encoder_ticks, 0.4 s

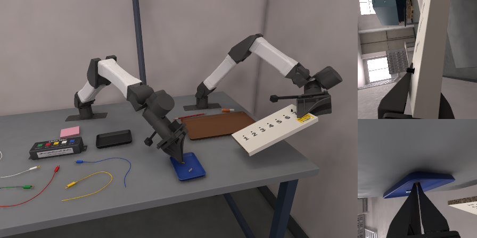R joints 39 57 53 27 78 -8, 530 117 17, 40 58 -71, -80 60 5, 4. L joints -45 42 79 13 19 33, 526 527 130, 84 -50 -22, -4 35 -94, 16. Camera 1145 51 469, -89 10 -44, 13 99 -4
2492,2697,2646,2355,2940,1956,4,1536,2521,2943,2193,2265,2420,16

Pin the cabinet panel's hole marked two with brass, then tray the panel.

2491,2696,2617,2401,2932,1980,0,1536,2521,2943,2193,2265,2420,6
